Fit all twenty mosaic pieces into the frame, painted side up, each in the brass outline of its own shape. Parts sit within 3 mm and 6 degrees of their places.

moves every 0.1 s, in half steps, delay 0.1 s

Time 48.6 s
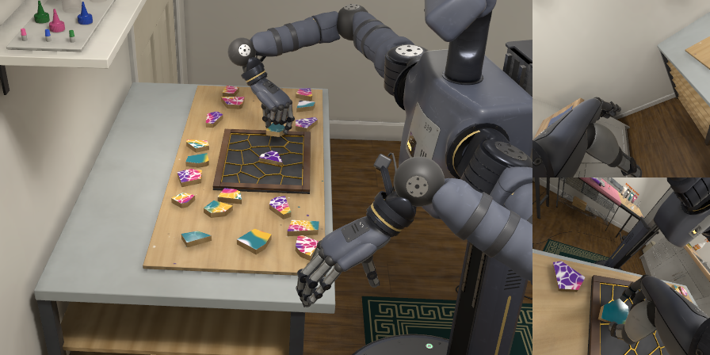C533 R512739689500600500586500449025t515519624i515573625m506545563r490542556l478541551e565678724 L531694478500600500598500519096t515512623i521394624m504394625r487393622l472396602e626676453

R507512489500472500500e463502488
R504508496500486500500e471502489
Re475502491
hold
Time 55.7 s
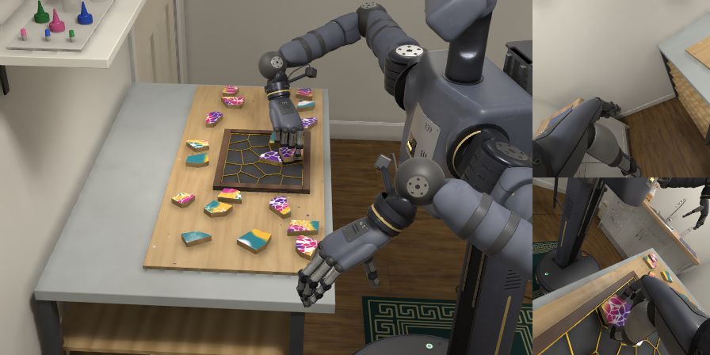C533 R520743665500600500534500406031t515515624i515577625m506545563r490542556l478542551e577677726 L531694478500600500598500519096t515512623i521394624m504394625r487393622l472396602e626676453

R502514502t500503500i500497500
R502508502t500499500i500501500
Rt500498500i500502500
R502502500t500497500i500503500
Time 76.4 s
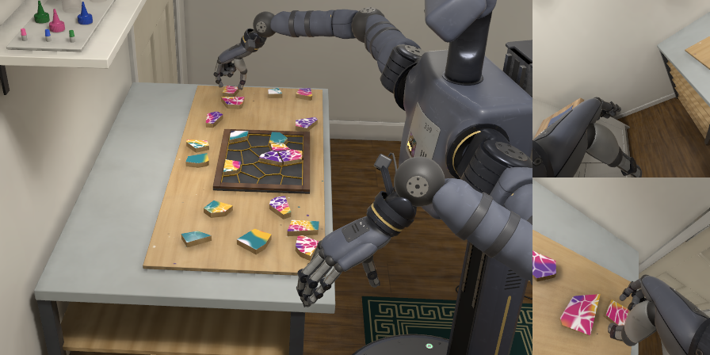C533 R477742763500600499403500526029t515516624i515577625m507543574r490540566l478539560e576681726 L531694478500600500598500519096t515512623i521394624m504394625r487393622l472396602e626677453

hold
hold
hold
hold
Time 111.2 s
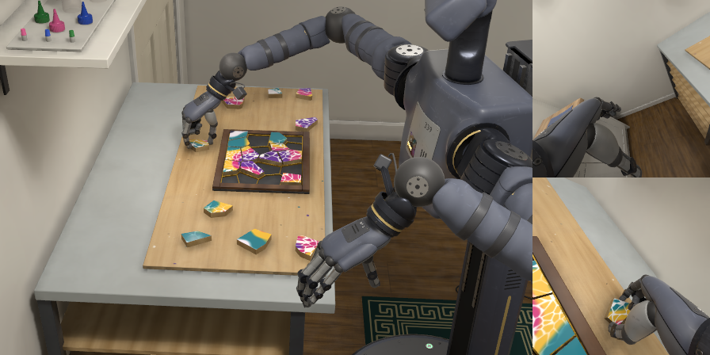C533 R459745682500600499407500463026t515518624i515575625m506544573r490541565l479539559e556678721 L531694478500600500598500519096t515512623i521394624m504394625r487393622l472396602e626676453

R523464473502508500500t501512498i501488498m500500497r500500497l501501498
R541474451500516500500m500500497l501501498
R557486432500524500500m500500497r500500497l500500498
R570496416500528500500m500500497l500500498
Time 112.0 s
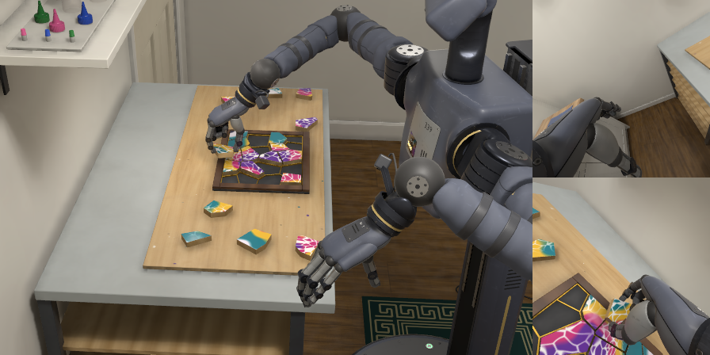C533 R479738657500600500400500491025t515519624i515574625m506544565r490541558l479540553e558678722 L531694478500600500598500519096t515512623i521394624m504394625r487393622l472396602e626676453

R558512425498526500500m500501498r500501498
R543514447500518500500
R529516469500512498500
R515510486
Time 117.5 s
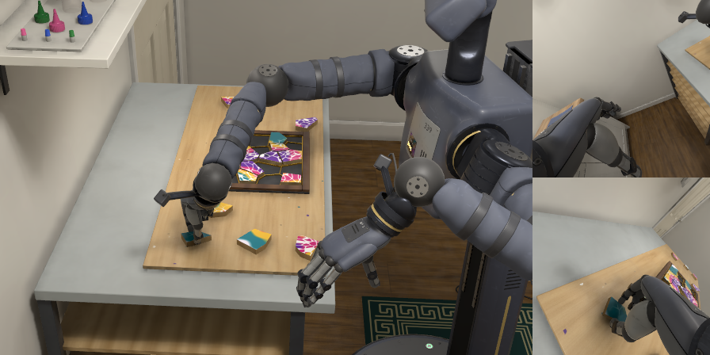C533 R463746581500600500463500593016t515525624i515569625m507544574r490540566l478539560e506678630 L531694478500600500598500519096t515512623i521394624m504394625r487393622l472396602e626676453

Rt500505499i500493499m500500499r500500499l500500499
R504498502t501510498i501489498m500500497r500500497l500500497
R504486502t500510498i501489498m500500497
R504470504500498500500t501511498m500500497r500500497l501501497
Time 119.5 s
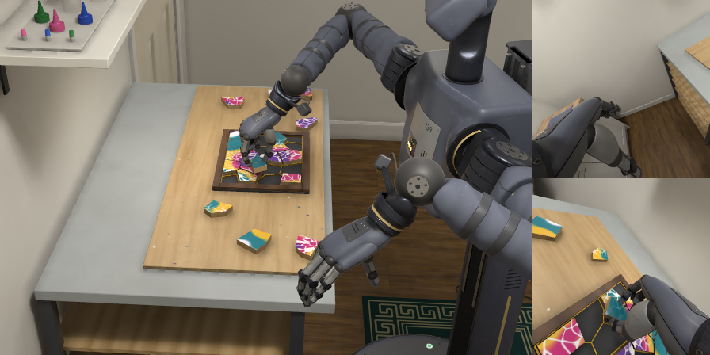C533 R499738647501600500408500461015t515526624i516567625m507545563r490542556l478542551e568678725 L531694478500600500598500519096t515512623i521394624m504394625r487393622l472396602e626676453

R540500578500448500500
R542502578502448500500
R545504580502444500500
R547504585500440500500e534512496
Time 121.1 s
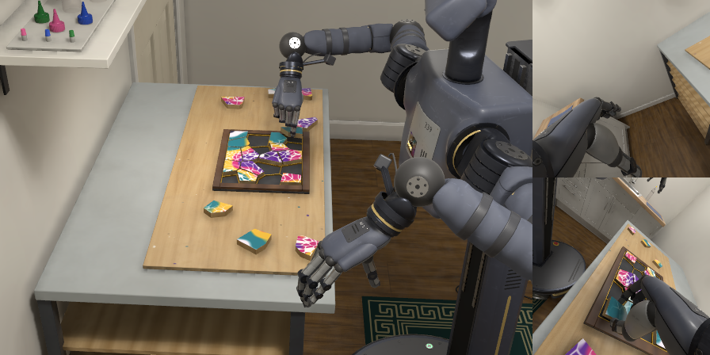C533 R522741691500600500488500401015t515526624i516567625m507545563r489543556l478542551e602689725 L531694478500600500598500519096t515512623i521394624m504394625r487393622l472396602e626676453

R502516500t501508498i500492498
R502514500t500503499i500497499
R502512500t500499500i500501500
Rt500498500i501502500
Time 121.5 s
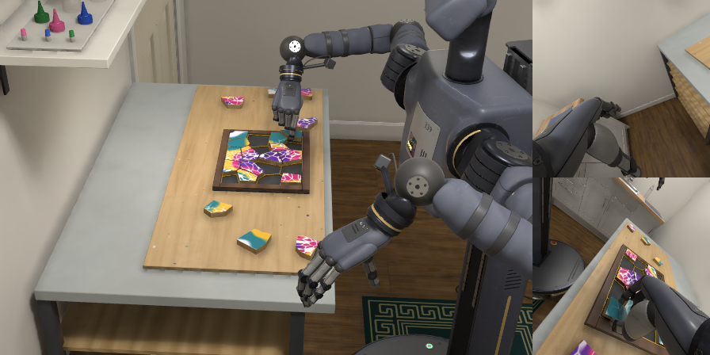C533 R522743691500600500486500401016t515525624i515567625m507545563r489543556l478542551e602689725 L531694478500600500598500519096t515512623i521394624m504394625r487393622l472396602e626676453

Rt500497500i501503500
hold
Ri500501500
hold
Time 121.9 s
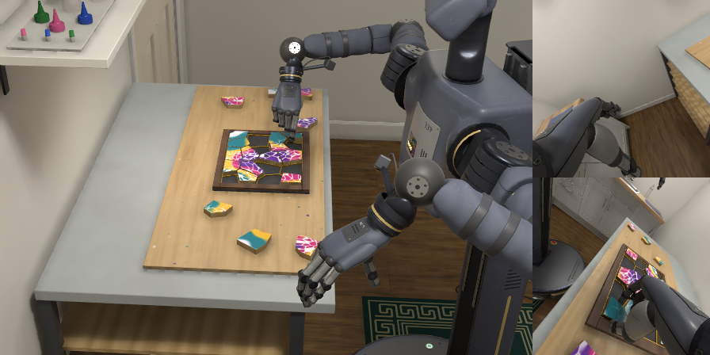C533 R522744690500600500486500401019t515523624i516570625m507545563r489543556l478542551e602689725 L531694478500600500598500519096t515512623i521394624m504394625r487393622l472396602e626676453

Rt500498500
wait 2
R504488502
R504478500
R512482497m500499504r500500503l501498502
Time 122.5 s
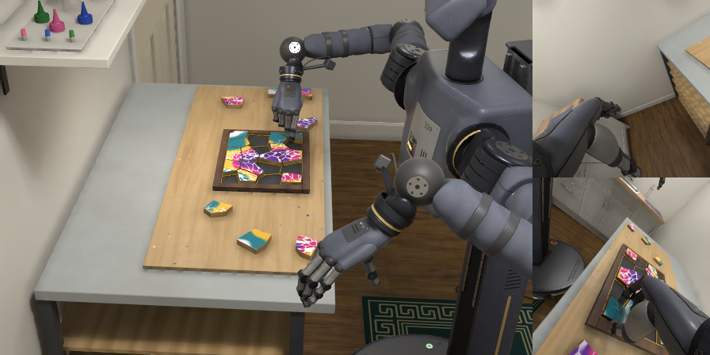C533 R522743691500600500486500401021t515521624i516571625m507545563r489543556l478542551e602689725 L531694478500600500598500519096t515512623i521394624m504394625r487393622l472396602e626676453

R519494494t500500501i499501500m500498507r500499504l500499503
R523502493m500498508r500498507l501498506
R522506496t500501500m500500506l500499504
R514510499m499501504r500500504
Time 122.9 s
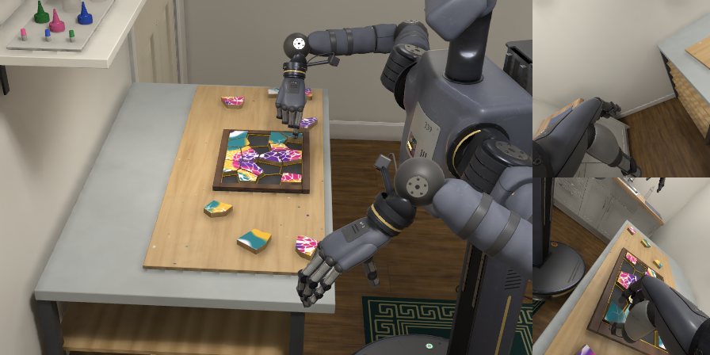C533 R525741689500600500486500401021t515521625i515571625m507543569r490541560l478540554e605689724 L531694478500600500598500519096t515512623i521394624m504394625r487393622l472396602e626676453

R506512499m499501503r500500502l500500502
R503508506r500500502
R503504510m500500501l501500502
R505500514r500500502e482502504
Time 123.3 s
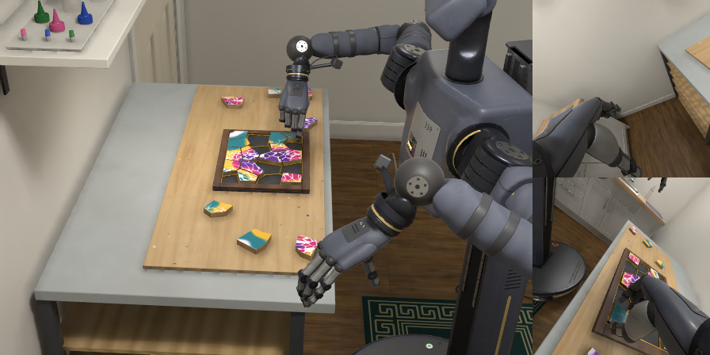C533 R526742690500600500486500401021t515522624i515572625m506543574r490541564l478540558e606689724 L531694478500600500598500519096t515512623i521394624m504394625r487393622l472396602e626676453

R505500514e482502504
R503498508e478500504
R502498502
Rl500499501
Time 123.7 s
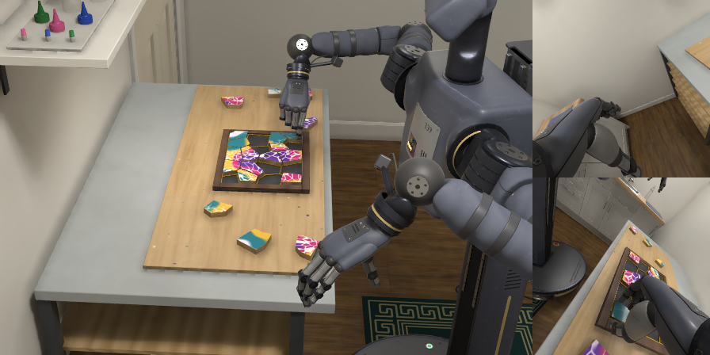C533 R527742692500600500486500401021t515522624i515572625m506543574r490541566l479540559e607690724 L531694478500600500598500519096t515512623i521394624m504394625r487393622l472396602e626676453

hold
hold
R500492516500508500500
R494486537500520500500t500495500i500505500
R487486566500536500500
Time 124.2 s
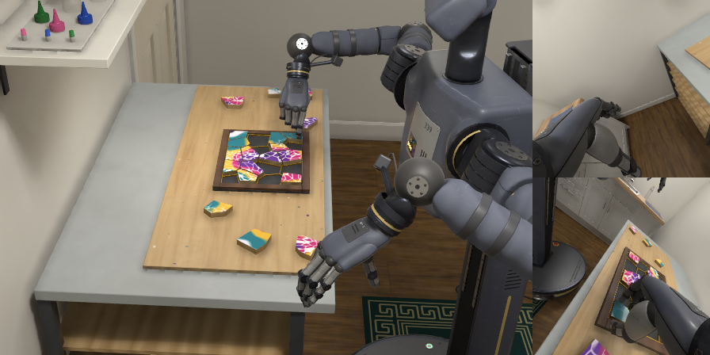C533 R526741693500600500484500401021t515522624i515572625m506543574r490541566l478539560e607690724 L531694478500600500598500519096t515512623i521394624m504394625r487393622l472396602e626676453

R482492592500548500500
R476496613500560500500t500498500e496504500
R475500623500566500500e492506501
R473502628500568502500e486500503
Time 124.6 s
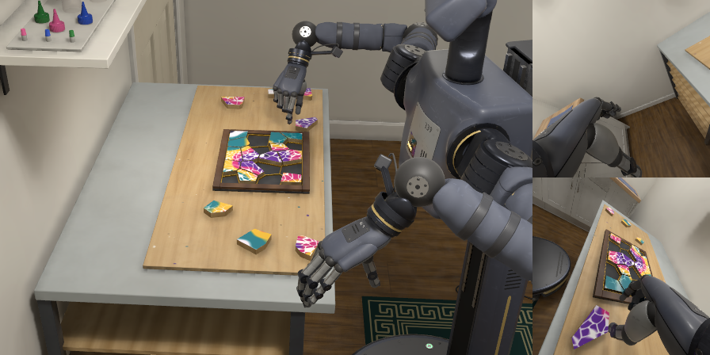C533 R522739711501600500452500412028t515517624i515577625m506543574r490541566l478539560e611691723 L531694478500600500598500519096t515512623i521394624m504394625r487393622l472396602e626676453

R471502628502568502500e477490508
R471502628502568500500e465488512
R471504624502568500500e461486512
R474510613502562500500e459488510
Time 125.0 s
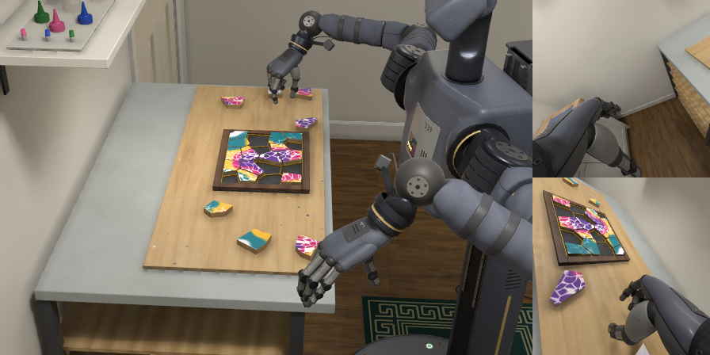C533 R516739739500600499415500447028t515517624i515577625m506543574r490541566l478539560e609691723 L531694478500600500598500519096t515512623i521394624m504394625r487393622l472396602e626676453

R478516599502554502500
R484518572502538502500
R490518543502524500500
R496510519
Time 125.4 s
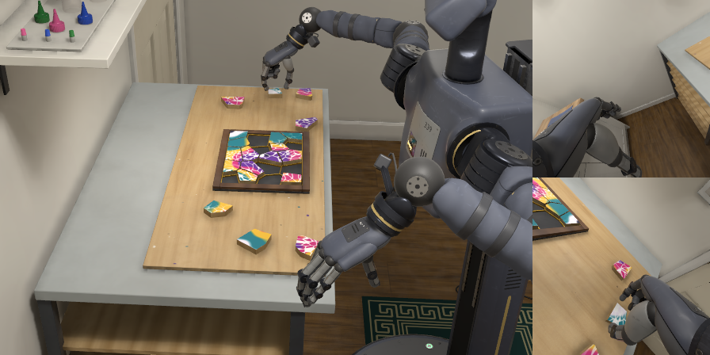C533 R512742760500600499401500483028t515517624i515577625m506543574r490541566l478539560e604689725 L531694478500600500598500519096t515512623i521394624m504394625r487393622l472396602e626676453

hold
hold
hold
R502510498
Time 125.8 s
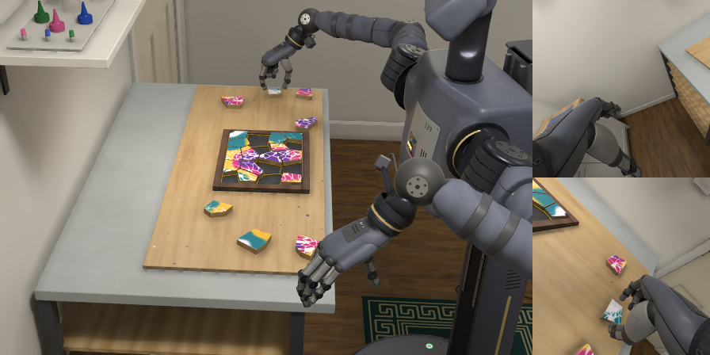C533 R511743762500600500401500487028t515517624i515577625m506543574r490541566l478539560e602689725 L531694478500600500598500519096t515512623i521394624m504394625r487393622l472396602e626676453

R500516498t500505500i500496500
R500516498500500502500
R500514500t500505500i500495500
R502510500t500504500i500496500
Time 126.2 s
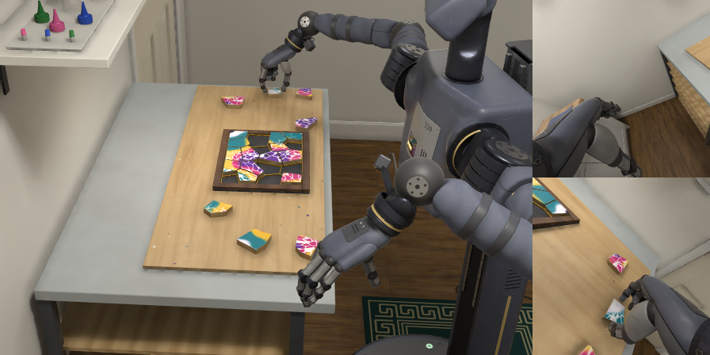C533 R511745762500600500401500487024t515520624i515574625m506543574r490541566l478539560e602689725 L531694478500600500598500519096t515512623i521394624m504394625r487393622l472396602e626676453

Rt500504500i500496500
Rt500501500i500499500
R502498500t501505499i501495499m500500499r500500498l501501499
R502486500t501510498i501490498m500500497r500500497l501501497
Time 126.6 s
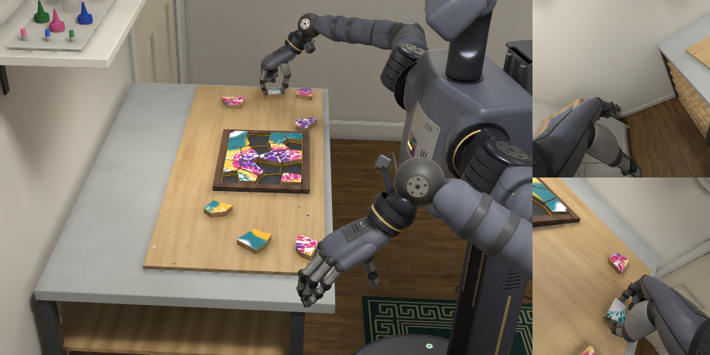C533 R511746762499600500401499487021t515522625i515572625m506543574r490541566l478539560e602690725 L531694478500600500598500519096t515512623i521394624m504394625r487393622l472396602e626676453

R502474498t501511498i501489498
R500468484t501511498i501488498m500500497r500500497l501500497
R494468466m500500497r500500497
R487476437500502500500m500500497l501500498
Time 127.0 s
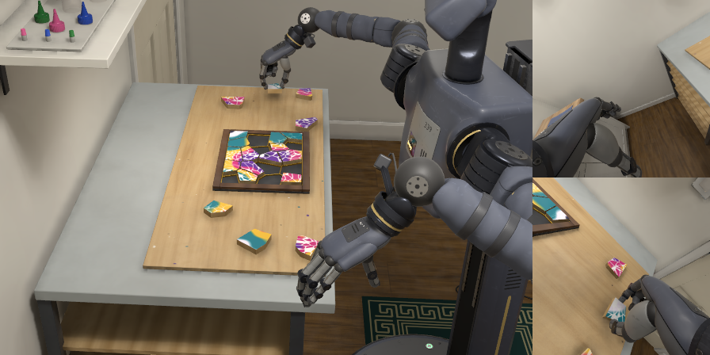C533 R510741760499600500401499488019t515523624i515571625m506543570r490541563l479540556e603688725 L531694478500600500598500519096t515512623i521394624m504394625r487393622l472396602e626676453

R481486412t501512498m500500497r500500497l500500498
R476494390500502500500e500486502
R475498380500502500500m500500497r500501497l500500498e494490503
R473500376e481486506
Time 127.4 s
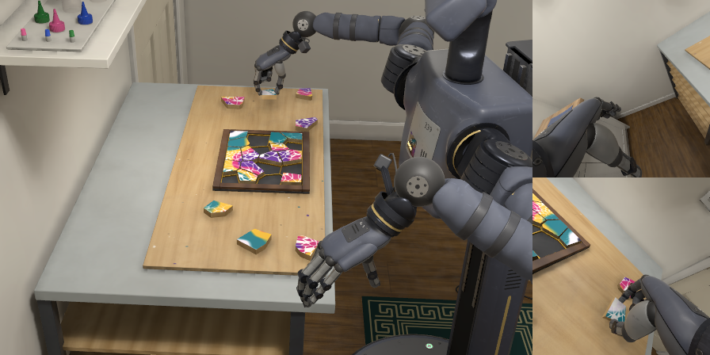C533 R505738740500600500401500489019t515523624i515571625m506543567r490540560l479540554e608686724 L531694478500600500598500519096t515512623i521394624m504394625r487393622l472396602e626676453

R473502376498502500500m500500497r500501497l500501498e469480509
R473502374498504500500e453484511
R473502374e441486512
R473500376m500501499r500501499l500501499e427488512
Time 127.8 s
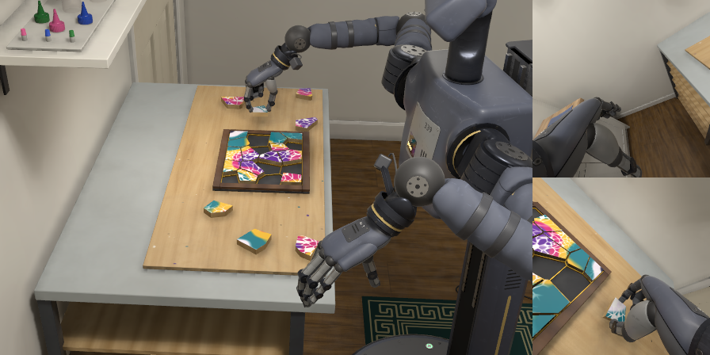C533 R499738713500600500400500491019t515523624i515571625m506544564r490541557l478540552e606684725 L531694478500600500598500519096t515512623i521394624m504394625r487393622l472396602e626676453

R475502376498502500500e411488509
R473500376498504500500e400484509
R473502376e384484502
R473500376
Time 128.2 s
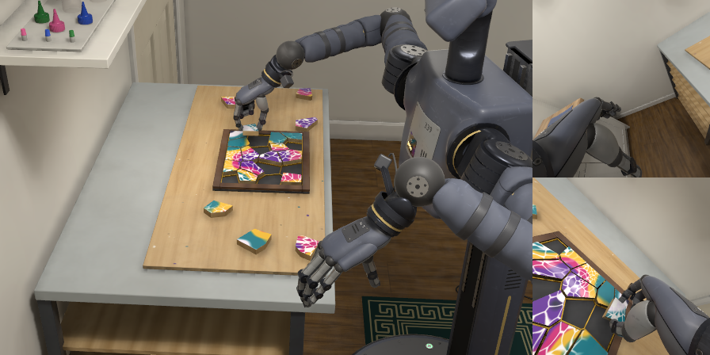C533 R492738686500600500400500492019t515523624i515571625m506544563r490542556l478541551e593681727 L531694478500600500598500519096t515512623i521394624m504394625r487393622l472396602e626676453

R473502376500504500500
R473502376
R475504376
R478508388498502500500e364482446
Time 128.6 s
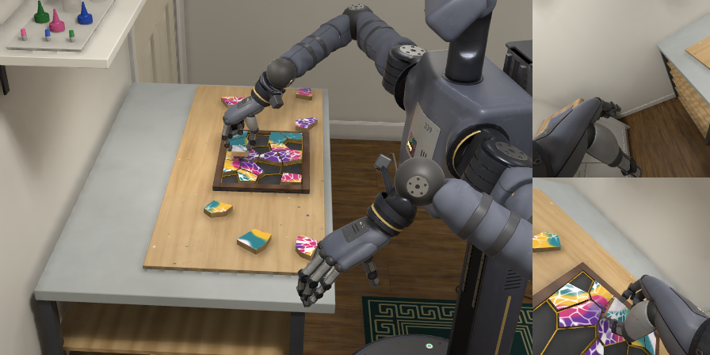C533 R486738659500600500400500494019t515523624i515571625m506544563r490542556l478541551e568678725 L531694478500600500598500519096t515512623i521394624m504394625r487393622l472396602e626676453

R482512403498504500500e381482444
R487512433
R492510461
R498508482
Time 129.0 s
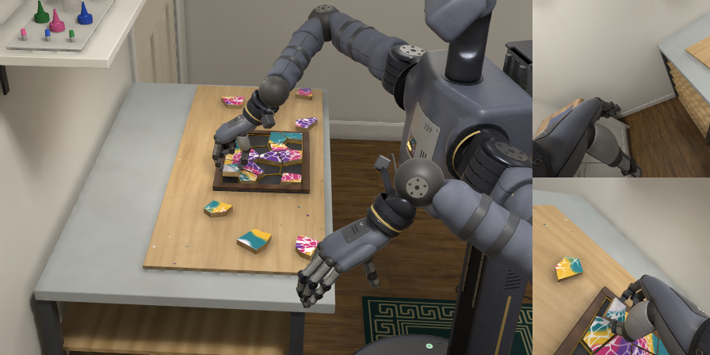C533 R481740641500600500400500496019t515523624i515571625m506544563r490542556l478541551e545675715 L531694478500600500598500519096t515512623i521394624m504394625r487393622l472396602e626676453

hold
hold
hold
R502502504500498500500
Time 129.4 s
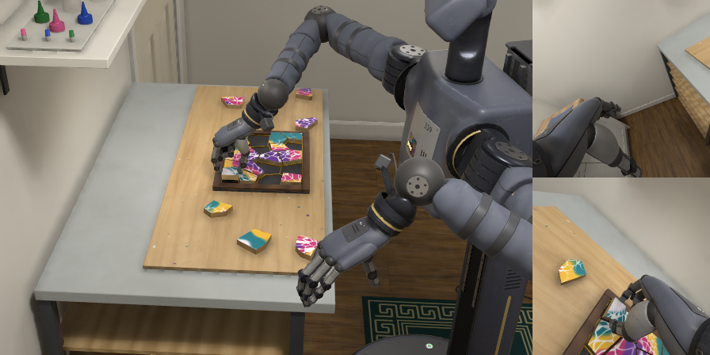C533 R481741640500600500400500496019t515523624i515571625m506544563r490542556l478541551e543675714 L531694478500600500598500519096t515512623i521394624m504394625r487393622l472396602e626676453

R500502504500496500500
R500506504
R502508502t500508498i501492498r500501500
R504508502t500503500i500497500r500501500
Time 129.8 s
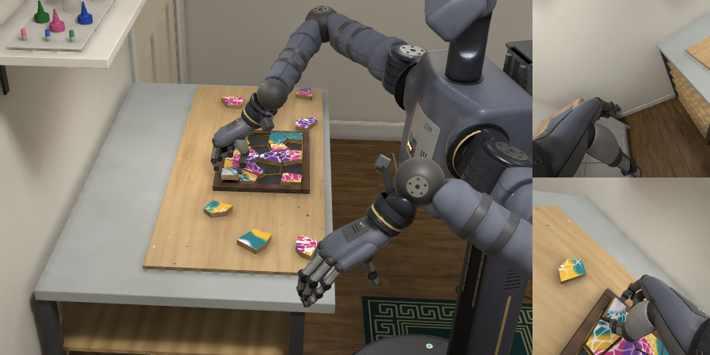C533 R481741640500600500400500494019t515523624i515571625m506544563r490542556l478541551e543675714 L531694478500600500598500519096t515512623i521394624m504394625r487393622l472396602e626676453

R504508500t500499500i500501500r500499500
Rt500498500i500502500r500499500
Rt500497500i500503500
R502502502t500496500i500503500
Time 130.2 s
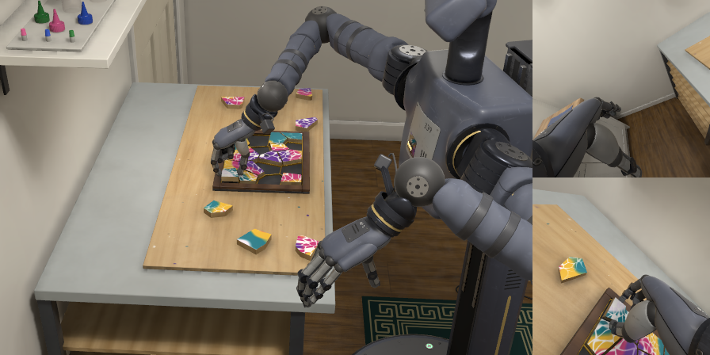C533 R481742640500600500400500494022t515522625i515573626m506544563r490542556l478541551e543676714 L531694478500600500598500519096t515512623i521394624m504394625r487393622l472396602e626676453

hold
Ri500501500
Rt500497500
hold
Rt501498500
hold
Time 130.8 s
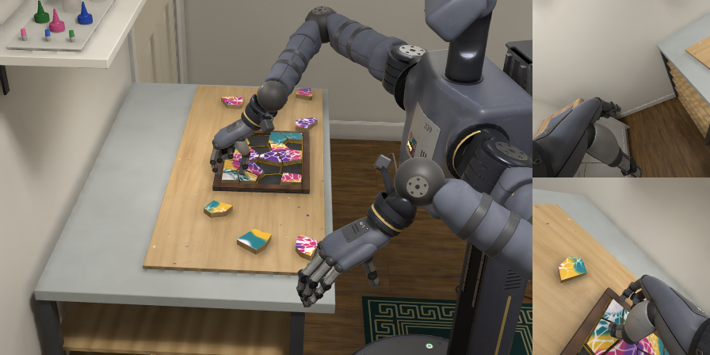C533 R481742640500600500400500494028t515517624i515576626m506544563r490542556l478541551e543676714 L531694478500600500598500519096t515512623i521394624m504394625r487393622l472396602e626676453

R502496500
R504490498t500495500i500504500m500499503r500499502l500499501
R507486487500494502500t500488500i500512500m500500506r500497503l501497503
R511486471500486502500i500512500m500498507r500499506l501498505
R518490442500476500500t500493500m500500506l501499503
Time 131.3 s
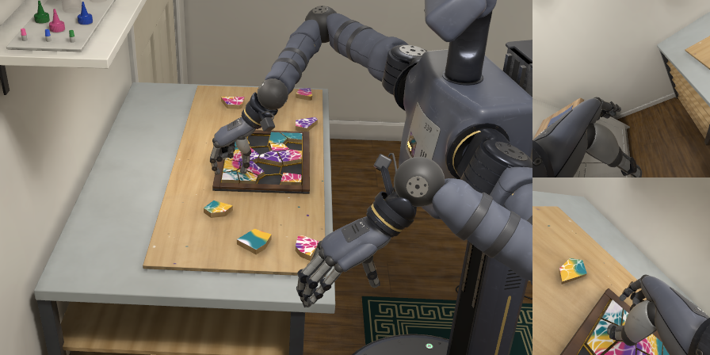C533 R481741639500600500400500493034t515512625i515580626m506544566r490540558l478540552e543675714 L531694478500600500598500519096t515512623i521394624m504394625r487393622l472396602e626676453

R524494419500466500500m500500505r500500503l500500502e448490461
R530500402500458500500m500501504r500500502l500500502e436486446
R531500392500454500500r500500502
R534502388500454500500r500500502
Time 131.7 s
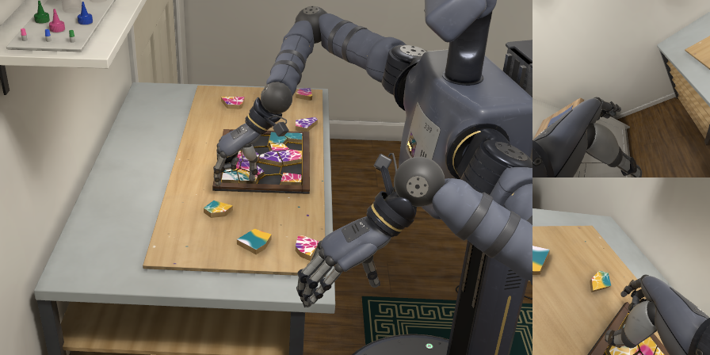C533 R485739623500600500405500469045t515505625i515588626m506543573r490540563l478539556e535673708 L531694478500600500598500519096t515512623i521394624m504394625r487393622l472396602e626676453

R534502388500454500500r500500502l501500502
R532502388498452500500r500500502e437494418
R531506390498452500500
R530510400500458500500l500500501
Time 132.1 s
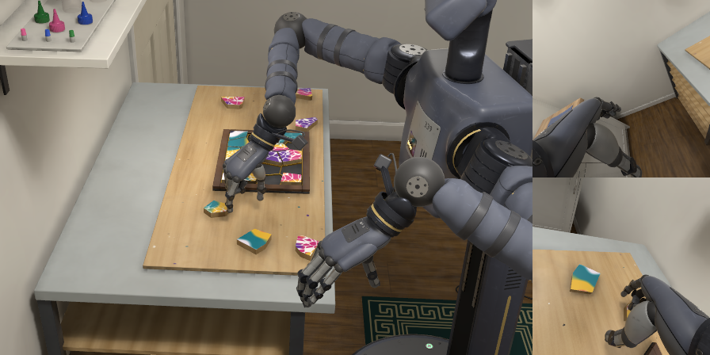C533 R492739599500600500421500438046t515505625i515588626m506544574r490540565l479539559e522672694 L531694478500600500598500519096t515512623i521394624m504394625r487393622l472396602e626676453

R527514415500464500500
R520516440498474500500
R514516464498484500500
R508510485
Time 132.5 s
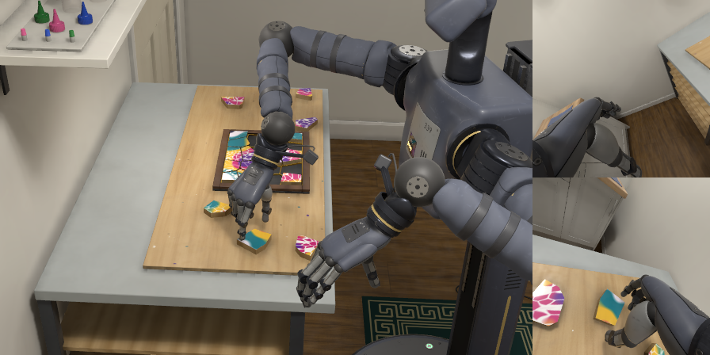C533 R496742581500600500440500420046t515505625i515588626m506544574r490540566l479539559e513673680 L531694478500600500598500519096t515512623i521394624m504394625r487393622l472396602e626676453

Re495496488
R502502502 Le481494496
hold
hold
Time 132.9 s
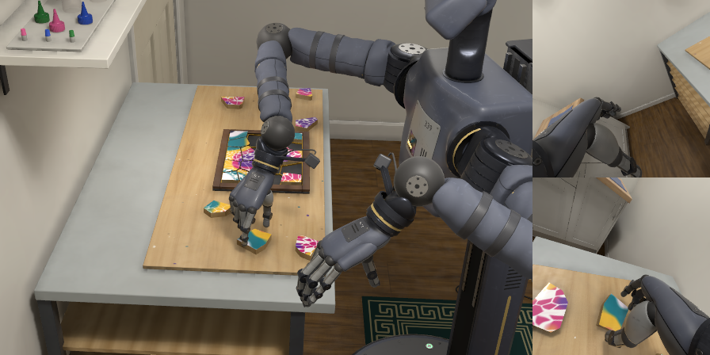C533 R497743579500600500443499418046t515505625i515588626m506544574r490540566l479539559e512673678 L531694478500600500598500519096t515512623i521394624m504394625r487393622l472396602e626676453

hold
hold
hold
R506502501
hold
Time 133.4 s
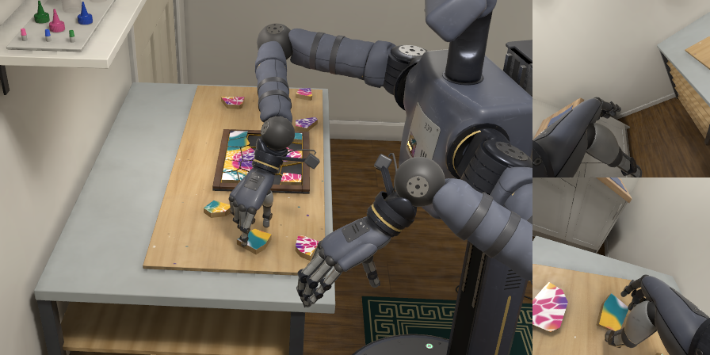C533 R497743579500600500443500418046t515505625i515588626m506544574r490540566l479539559e512673678 L531694478500600500598500519096t515512623i521394624m504394625r487393622l472396602e626676453

hold
hold
R502510500
R502516500t500503500i500497500
R502518500t500506500i500496500
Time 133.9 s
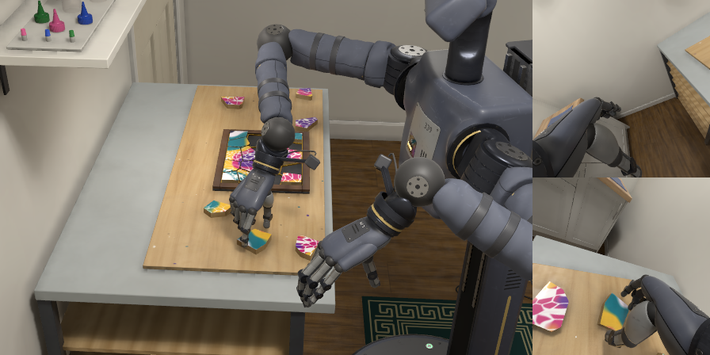C533 R497744579500600500443500418046t515505625i515588626m506544574r490540566l479539559e512674678 L531694478500600500598500519096t515512623i521394624m504394625r487393622l472396602e626676453

R502516500t500504500m500500499r500500499
Rt500501500m500499500r499500500
Rt500503500i500496500
R504502502m500500501
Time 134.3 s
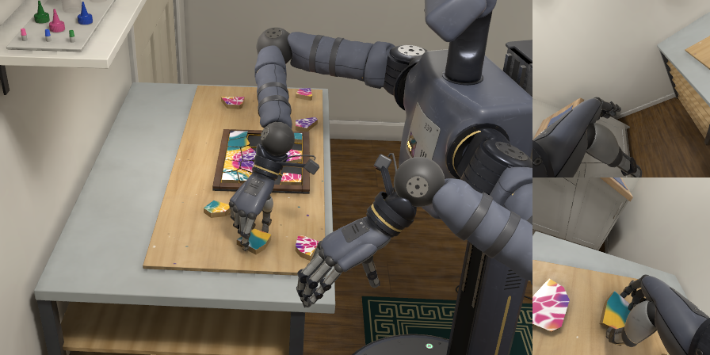C533 R497746579500600500443500418038t515510625i515583626m506543574r490540566l479539559e512675678 L531694478500600500598500519096t515512623i521394624m504394625r487393622l472396602e626676453

R504500502i500496500
R502488502i500498500
R502472504t500507500i500493500m500500498r500500498l500501498
R504466516500510500500t500511499i501489499m500500497r501500497l501500497
R504468534500522500500m500500497l501501497e510482521
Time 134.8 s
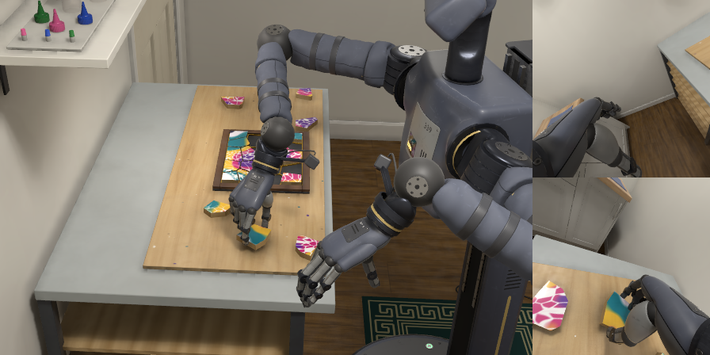C533 R497742579500600500442500418037t515511625i515582626m506544573r490540565l478539558e512674678 L531694478500600500598500519096t515512623i521394624m504394625r487393622l472396602e626676453

R503476564500540500500t500512499i501488499m500500497r500500497l501501497e520488540
R504486590500558500500m500500497r500500497e530500553
R506496612500572500500t501512499m500500497l500500498e537510560
R505500622502580500500m500500497r500500497l500500498e539514560
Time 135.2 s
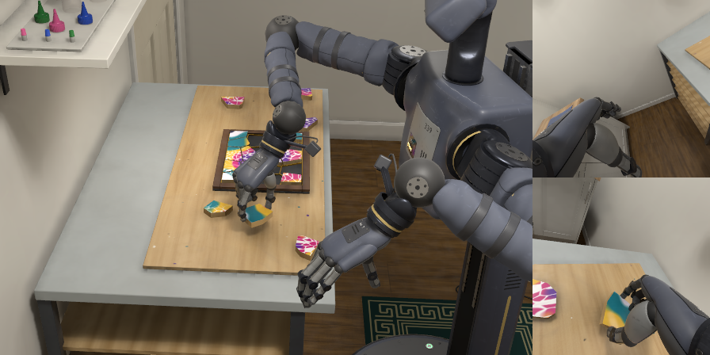C533 R497738595500600499418499443036t515511624i515581626m506544570r490540561l479540555e517672688 L531694478500600500598500519096t515512623i521394624m504394625r487393622l472396602e626677453

R503500626502582500500e540510556
R504504628502584500500m500500497r500501497l500501498e539508548
R504502628502584500500e541508546
R506504628502584498500m500500497l500501498e540506540
